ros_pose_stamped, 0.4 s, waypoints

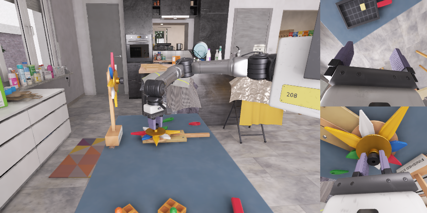R 472 -430 826, 0 0 -100, 97 23 0, 29. L 488 235 1048, 10 -30 -95, -93 -37 2, 94. Base. Camera 857 248 1159, -49 -82 -30, -85 52 -1
right_pose: {position: {x: 0.4721, y: -0.4305, z: 0.8265}, orientation: {x: 0.622, y: 0.783, z: -0.001, w: 0.000}}
right_gripper: {position: 0.0290}
left_pose: {position: {x: 0.4877, y: 0.2347, z: 1.0482}, orientation: {x: 0.817, y: -0.554, z: 0.128, w: 0.096}}
left_gripper: {position: 0.0940}
base: {forward: 0.0000, left: 0.0000, turn_left: 0.000}

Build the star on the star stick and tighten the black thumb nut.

right_pose: {position: {x: 0.4726, y: -0.4294, z: 0.8254}, orientation: {x: 0.895, y: 0.445, z: -0.001, w: 0.000}}
right_gripper: {position: 0.0234}
left_pose: {position: {x: 0.4876, y: 0.2352, z: 1.0484}, orientation: {x: 0.817, y: -0.554, z: 0.128, w: 0.096}}
base: {forward: -0.0001, left: 0.0001, turn_left: 0.000}
